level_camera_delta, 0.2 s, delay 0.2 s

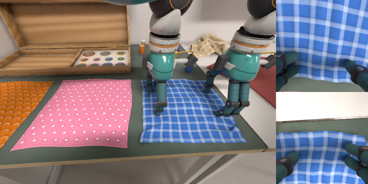R 221 244 240, 1 100 0, 5 0 -100, 71, tips 0 -45 146, 12 44 147, -12 43 146. L 50 246 245, -1 100 0, 6 0 -100, 71, tips 0 45 146, 12 -44 146, -12 -44 147. Base. Head -3 42. Camera 265, 0 67 74, 100 0 0

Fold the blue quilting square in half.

R500505500500500500498t500502500i500498500m500498500 L500504500500500500498t500498500i500502500m500502500
